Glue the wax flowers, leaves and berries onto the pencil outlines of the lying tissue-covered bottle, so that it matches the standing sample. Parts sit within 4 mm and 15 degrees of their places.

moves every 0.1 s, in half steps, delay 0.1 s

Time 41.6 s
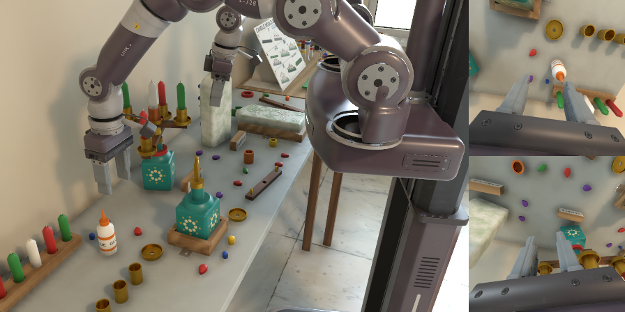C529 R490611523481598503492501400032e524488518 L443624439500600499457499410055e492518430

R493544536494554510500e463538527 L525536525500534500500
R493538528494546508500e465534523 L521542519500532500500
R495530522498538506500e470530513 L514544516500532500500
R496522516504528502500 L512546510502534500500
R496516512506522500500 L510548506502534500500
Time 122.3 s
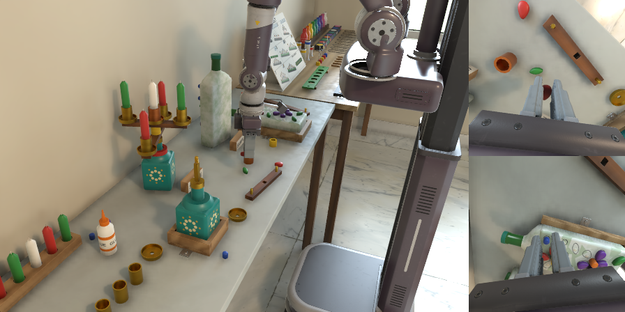C529 R523635624500600500600500505018e556517614 L517644520499600499507499400017e533517519

R510492554500512500500 L537480609502492500500e534486579
R512494554500512500500 L535486609502492500500e538492575
R512494554502512500500 L535488609502490498500e538498573
R511496550502512500500 L533492611502490498500
R509498546500512500500 L529494613502492500500
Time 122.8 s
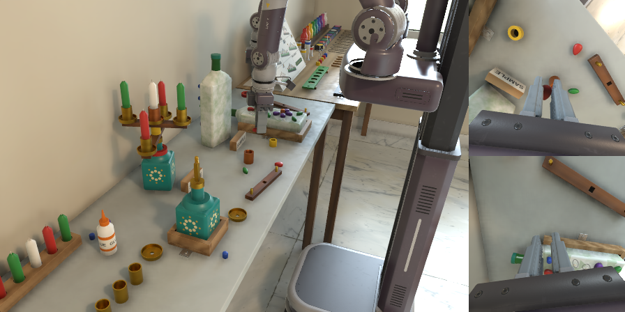C529 R525634639500600500600500494018e559517623 L526639549500600499515499401017e543515540

R507498538500512500500 L525494613504492500500
R507498528500510500500 L523496613504490498500
R504498516502506500500 L519496613502492498500
R502498506 L515498614502494500500
L509498608502496500500
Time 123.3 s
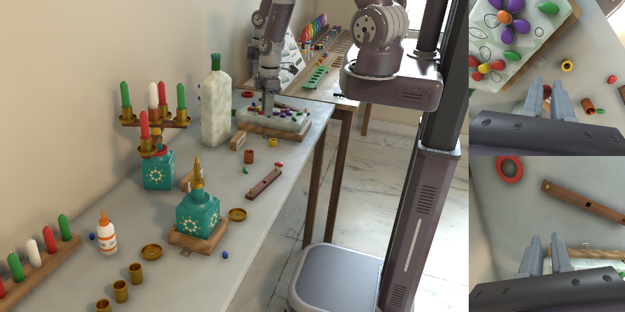C529 R527634647500600500599500485018e561519627 L531638580500600499523499403017e551520556

L505498598
L502498582
L502500564
L501500540
L500498516
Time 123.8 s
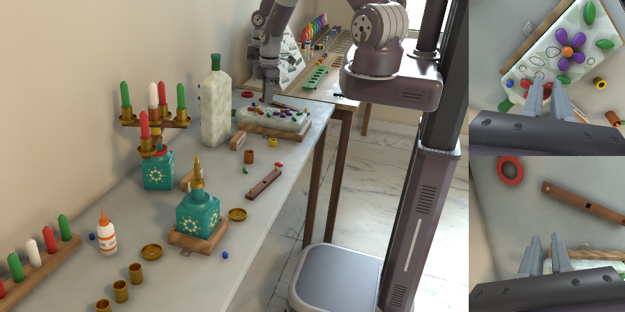C529 R527634648500600500599500485018e561519627 L532639603500600499524499403017e554527565

hold
L500498498502498500500
hold
hold
hold
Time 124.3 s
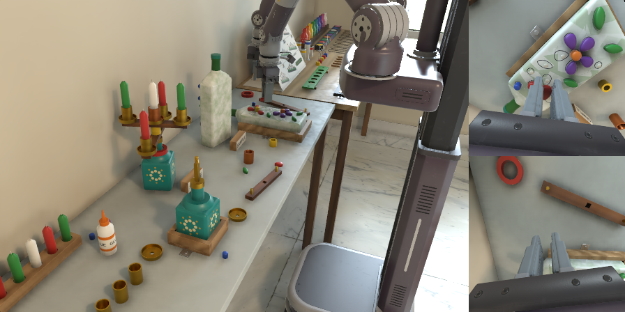C529 R527634648500600500599500486018e561519627 L531639604500600500525500403017e554527565

hold
R500496496
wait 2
R502498496
hold
L502502498
L502518496
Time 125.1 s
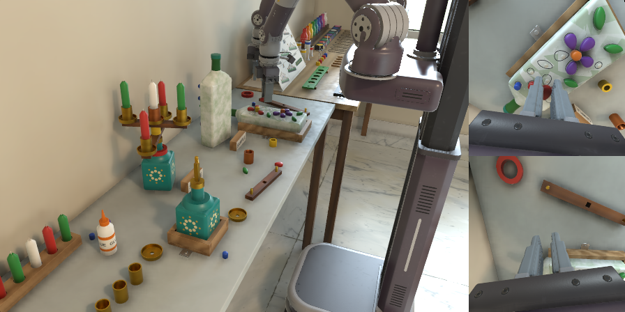C529 R527634647500600500599500486018e561518627 L531639604500600500525500403017e554528565

L502534496
L502536498500498500500
L500528498
L500520498
L502512498
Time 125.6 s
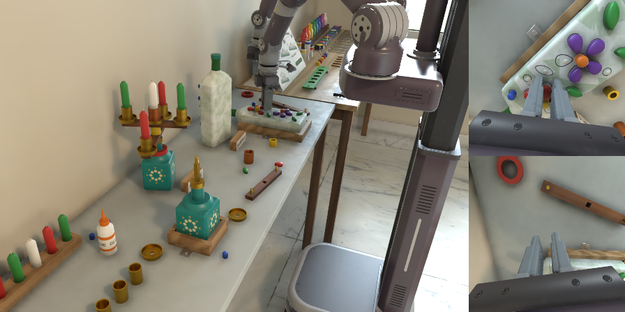C529 R527634647500600500599500486018e561518627 L531647604500600500526499403017e553535567

L502504498
hold
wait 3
L500498496
hold
hold
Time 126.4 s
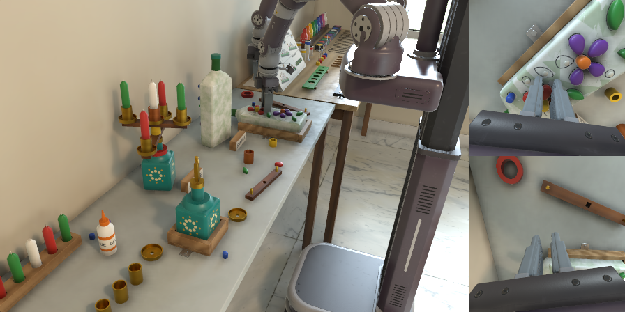C529 R527634647500600500599500486018e561518627 L531648603500600500526500403017e553535567

hold
R500498498500500500509 L502498496500500500510
L502498496500500500505
hold
hold
L500488498
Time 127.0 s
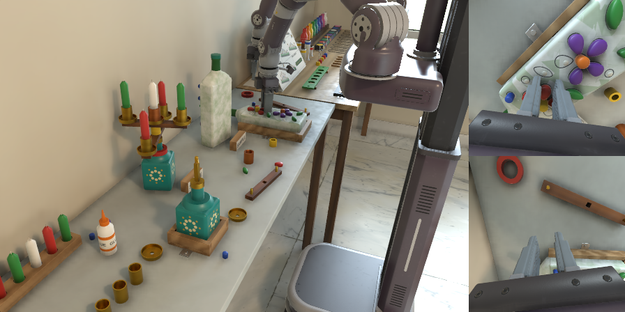C529 R526634647500600500599500486027e561519627 L532648603500600500526500403022e553535566

L500468498
L498456490500498500500
L493460472500492500500
R504498488500494500500 L487468452500488500500
R505498470500484500500 L480476439500484500500
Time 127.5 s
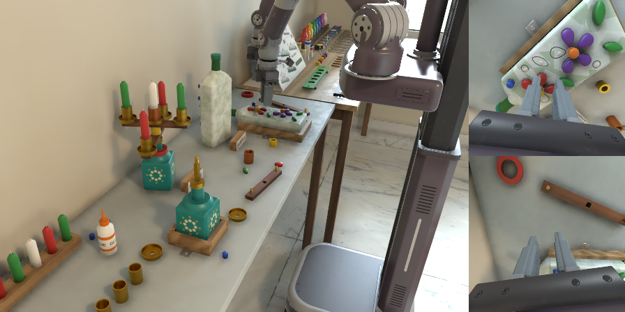C529 R527634647500600500599500487027e561518627 L530639598500600500531500405022e552526562

R507496448500474500500 L476482423500478500500
R510496426500464500500 L471486409500474500500
R513498408500458500500 L467488399500472500500
R515500394500456500500 L465488391498470500500
R515500386500456500500 L465490389498468500500
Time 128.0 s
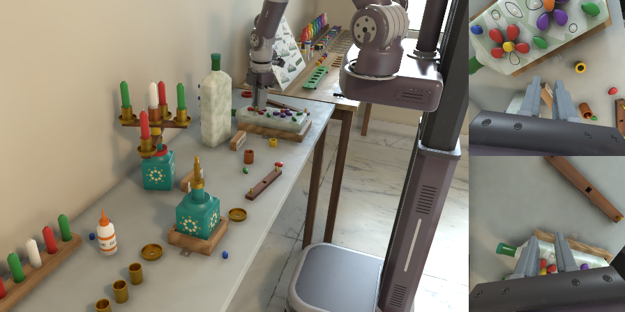C529 R529634626500600500598500521027e559514615 L522635574500600501553501415022e545516549

R517500381500456500500 L465492389498468500500
R519500381500456500500 L463494387498468500500
R517500381498456500500 L463496387498468500500
R517504381498456500500 L463496387498468502500
R517506381498456500500 L463498389498468502500
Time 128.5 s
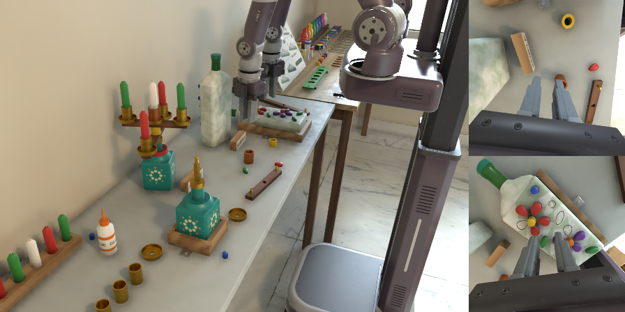C529 R534634594500600501581500559027e557511593 L512634543500600501576501435022e537512530

R519508383498458500500 L465498389498468500500
R517512383498456500500 L463498389498468500500
R517516383498456500500 L463498387498468500500
R517518383498456500500 L463498387496466500500
R517524385498456500500 L463498389496466500500
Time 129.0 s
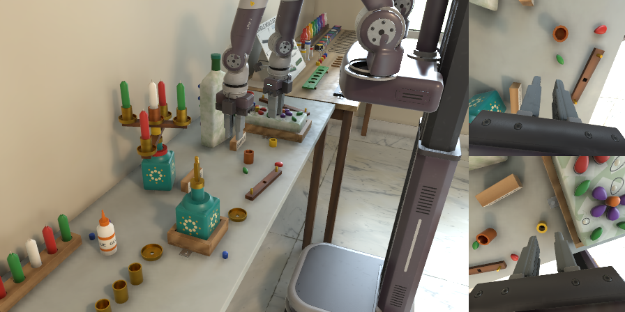C529 R538638566500600501553499584027e559513574 L503634516501600501591500458022e531512514

R517530387498456500500 L463500391498468502500
R515534396498456500500 L465498397498468502500
R513536408498456500500 L469498405498468500500
R512534424498460500500 L476498421498472500500
R510530442498468500500 L480500441498476500500
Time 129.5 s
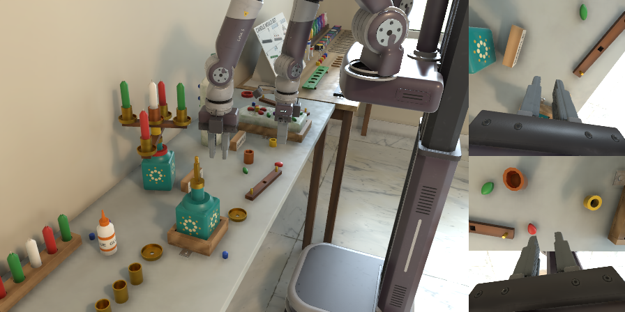C529 R542648536500600501511499599027e563525550 L493634487501600501599500490022e527515493

R507520464498478500500 L487498462496484502500
L496498484
R502500500 L500496498498498500500
hold
hold
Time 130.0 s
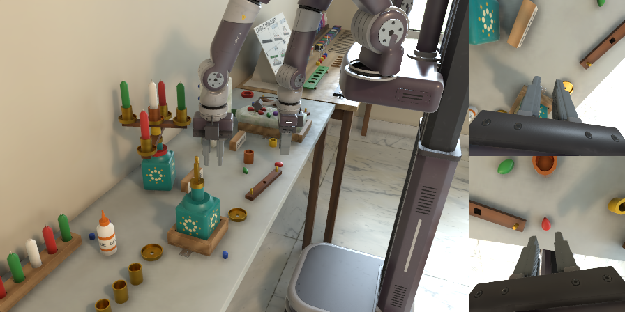C529 R542650532500600500501500600027e564528547 L492634482500600500600500497022e526516490

hold
hold
L502498504
R502498504
hold
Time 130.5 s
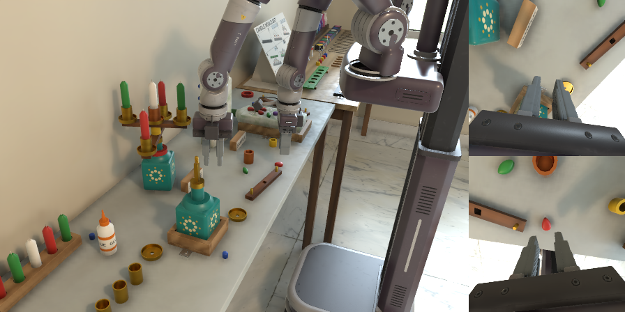C529 R542650532500600500501500600027e564528548 L491634482500600500600500497022e526516490

hold
hold
R500524500500502500500
R500548500500504500500
R502552500
R502540500
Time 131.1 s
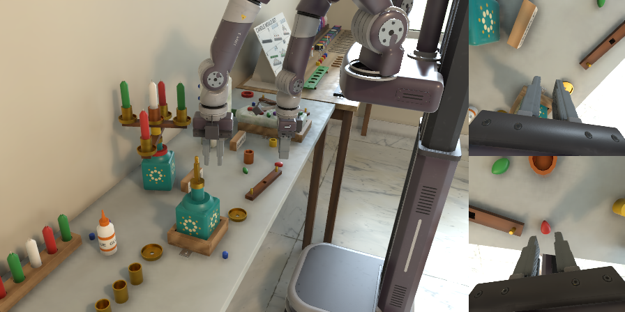C529 R542657532500600501503499600027e562536546 L491634482500600500600500497022e526516490

R502526502
R502514502
R502506502
hold
hold
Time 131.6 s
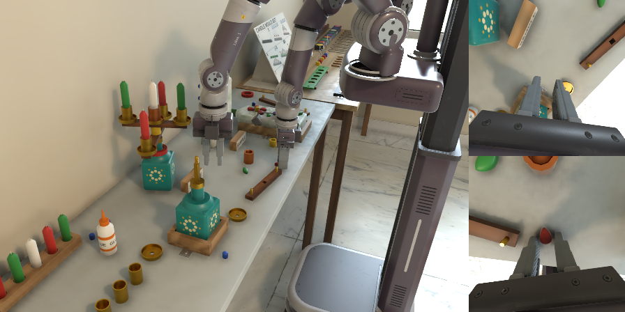C529 R542663532500600500503500600027e562540546 L491634482500600500600500497022e526516490

R502498500500502500486
hold
hold
hold
R502494502498500500494 L504498500500502500500
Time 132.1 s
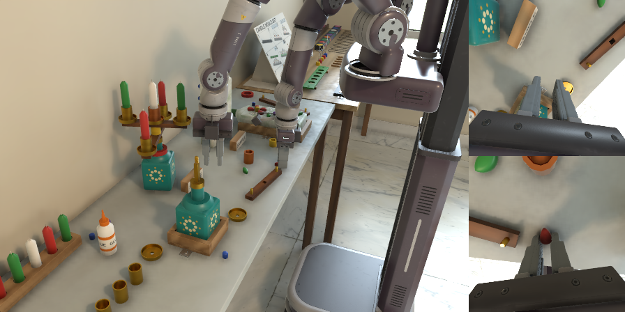C529 R542663532500600501504499600017e562540546 L491634482500600500600500497022e526516490

R502478502 L510498500500510500500
R502458502500502500500 L516498500500522500500
R502440510502516500500 L524496499500532502500
R499428524500534500500 L532498499500540500500
R494426554500552500500 L536498497500544500500
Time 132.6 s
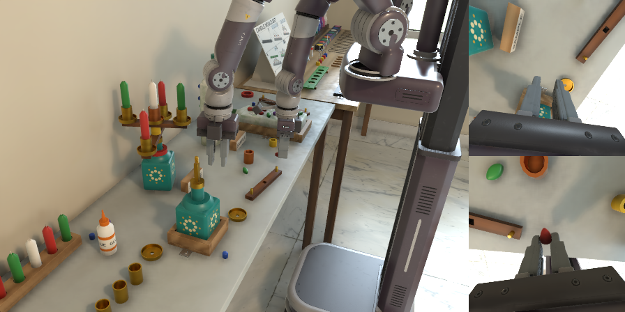C529 R541651534500600500517501599017e563528549 L496634481500600500597500474022e528515490

R488432582500566498500 L540498497500544500500
R487446600502572498500 L542500499500544500500
R485462608502574500500 L544502497498544500500
R483474613502574500500 L544504497498544500500
R485482614502572500500 L542508497500544500500
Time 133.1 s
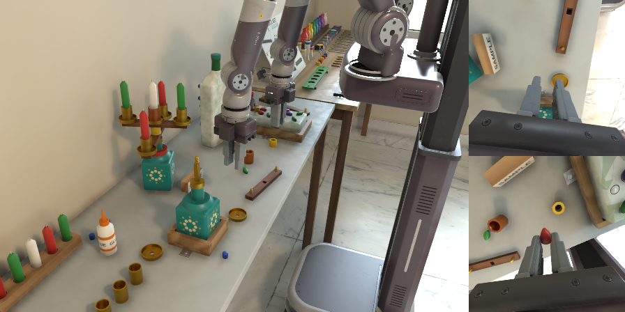C529 R537638560500600499574501567017e560514569 L507635481500600500577500436022e532512488

R485488616502572500500 L540512497500544500500
R483492617502574500500 L538514495500544500500
R483496617500574500500 L534516497500544500500
R483498615500574500500 L528518499498544500500
R487502606502572500500 L522516499498538500500
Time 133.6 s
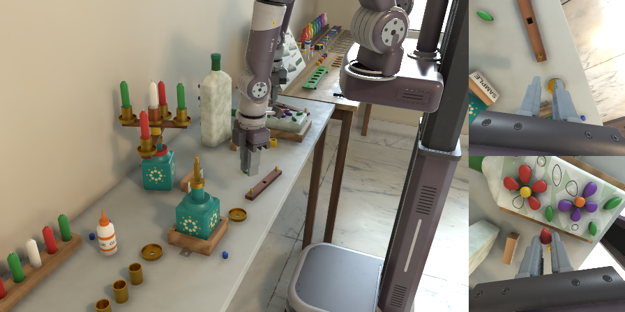C529 R532636590500600499600500505017e557513591 L516639480500600500544500410022e533514486

R489506594502570500500 L514512500500528500500
R490512574502562500500 L510506500500516500500
R495514552502548500500
R497508528502526500500
R500502510500508500500
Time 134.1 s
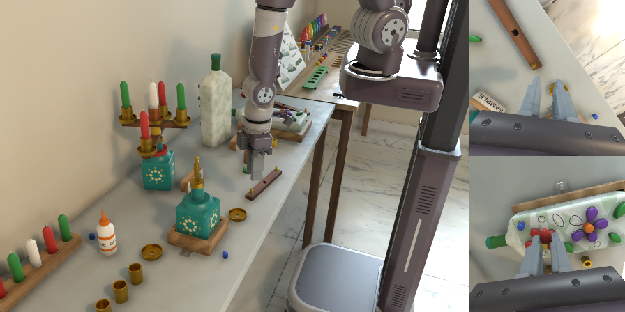C529 R530638607500600500591500458017e556516603 L518641480500600500531500405022e533516485

hold
hold
B500501499
B502508493
B506520483
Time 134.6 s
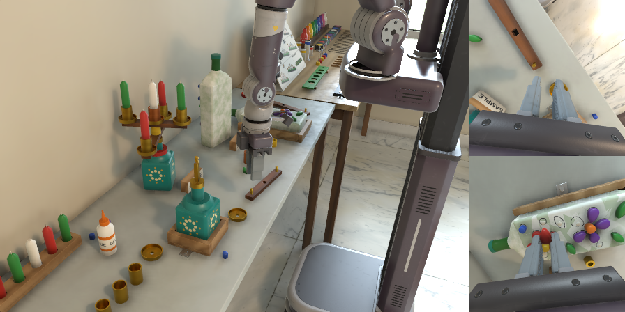C529 R530638608500600500590500457017e555516603 L517641480499600500531500405022e532516485

B510534471
B513546462
B515553456
B517555453
B516553455
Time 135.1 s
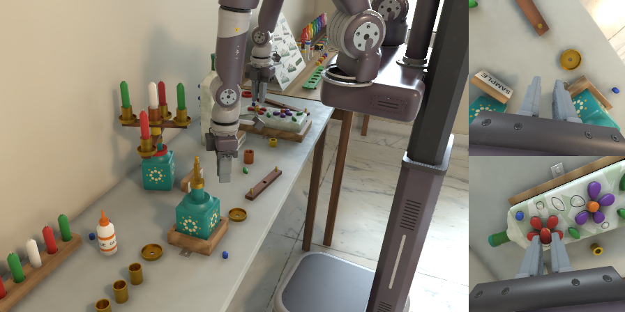C529 R523638599500600500583500444017e548516592 L492642475500600500517500401022e508516478

B514547460
B511536468
B507523479
B502510491
hold
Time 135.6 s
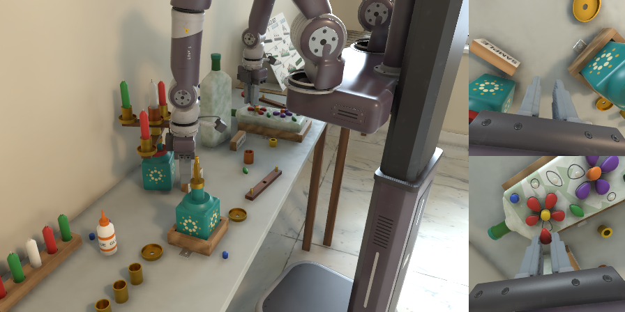C529 R518639595500600500577500436017e543516585 L474642475500600500507500400022e491515476

hold
hold
hold
hold
hold
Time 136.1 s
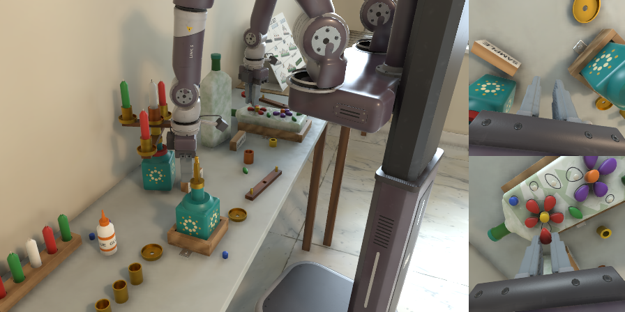C529 R519639596500600500577500436017e543516585 L475641475500600500507500400022e491516476

hold
hold
L506484488500508500500
L503472472500516500500
L495462456500522500500
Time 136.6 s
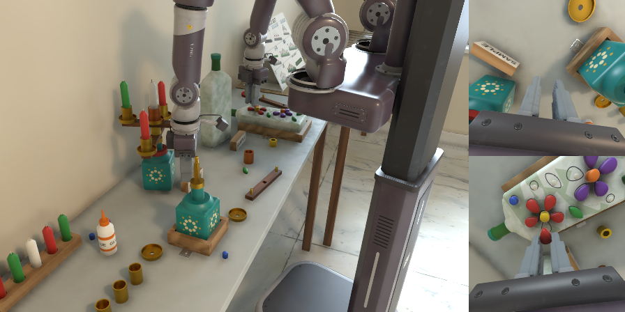C529 R519639596500600500577500436017e543516585 L475638472500600500501500400022e493513474

L484456442500526500500
L460458431498530500500
L434466428498530500500
L414480436498530500500
L402492447498530500500
